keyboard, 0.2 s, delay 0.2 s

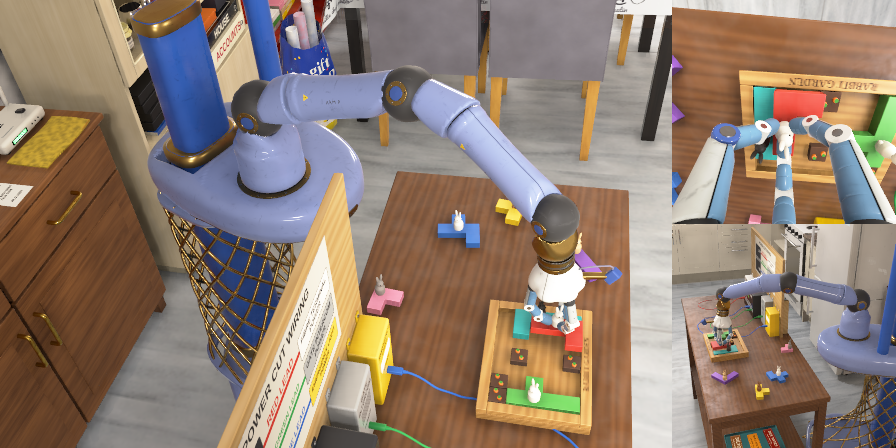R 279 1049 843, 11 99 1, -65 8 -76, 13, tips 0 -14 144, 13 8 145, -13 8 145. Base. Camera 1122, -8 68 73, 99 11 0

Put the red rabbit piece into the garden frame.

> f3 w1 z11
